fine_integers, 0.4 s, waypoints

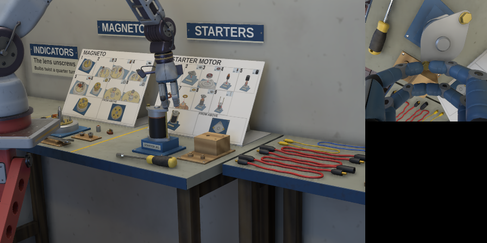R 612 -381 150, 1 -11 -99, 99 13 0, 7, tips 18 -11 131, 18 12 132, -18 5 129, -18 -5 129. Base. Camera -1269 -725 573, 96 16 -24, 15 -99 -4
61171,-38139,14987,20246,22963,-1093,663,1753,-1099,13081,1842,1164,13168,-1842,519,12861,-1842,-495,12888,0,0,0

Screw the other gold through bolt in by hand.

59585,-37567,14889,28686,11607,-1488,0,1821,825,11627,1842,-1795,10787,-1842,-1816,10870,-1842,1915,10954,-7,-7,2
